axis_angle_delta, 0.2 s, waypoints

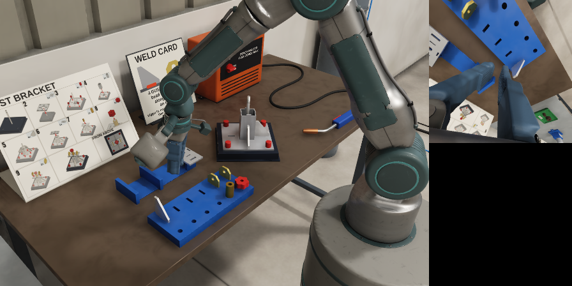R 414 356 970, 7 7 -100, -74 68 -1, 14. Base. Camera -409 707 1640, 72 -42 -55, -49 -87 1

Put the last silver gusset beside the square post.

position: -3.7 5.8 -4.4; rotation: 0.01 0.00 -1.00 27.3
base: 0.0 0.0 0.0
